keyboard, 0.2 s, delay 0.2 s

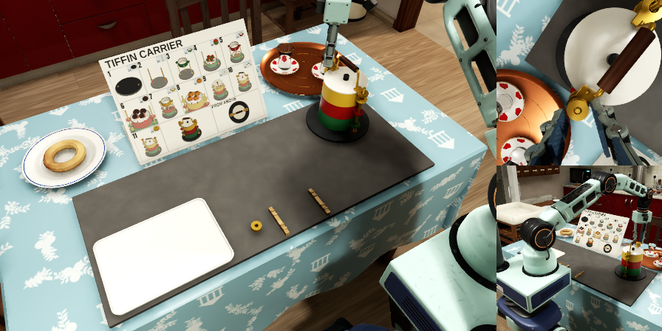R 214 625 937, 0 100 1, -18 1 -98, 33. Base. Camera 829, -2 76 65, 100 2 0

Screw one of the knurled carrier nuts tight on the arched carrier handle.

-
